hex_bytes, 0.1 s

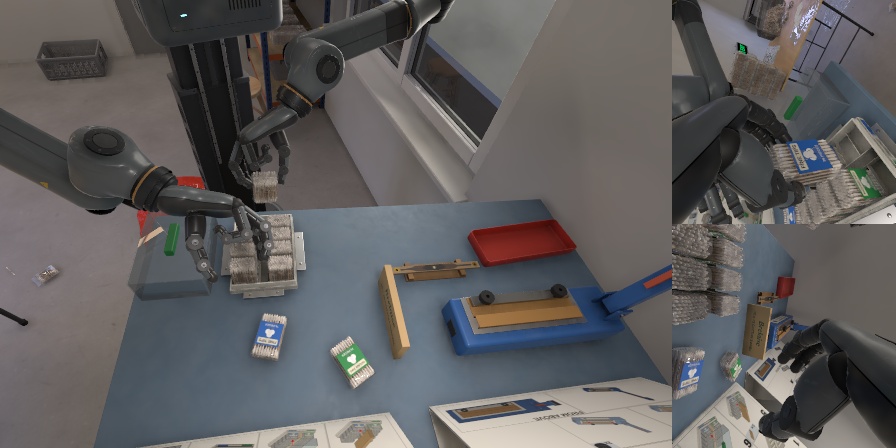R -113 429 258, 44 54 -72, 85 1 53, 62, tips 16 8 124, 27 86 125, 6 86 125, -13 40 66. L -100 441 453, 7 88 -46, 97 4 22, 43, tips 16 -17 124, 26 -77 125, 6 -77 124, -13 -42 57. Camera 617, 6 78 62, 100 -8 0

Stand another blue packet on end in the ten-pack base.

8008008008008008005AF80080080080080080080080080080080080086075880181A73A834B43800800800800800800800800800800800800
